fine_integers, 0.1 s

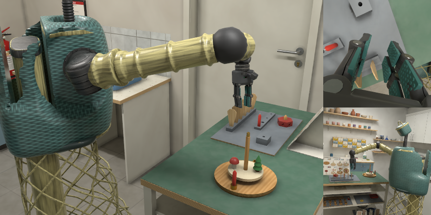R 746 -204 1040, -4 -22 -98, -100 9 2, 32. Base. Camera -107 -1533 1667, 31 87 -39, 94 -34 -2
74634,-20418,103988,20034,-21779,1973,3200,0,0,0

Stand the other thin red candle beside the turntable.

80595,-18007,102559,17973,-23284,1990,3200,1,0,-5
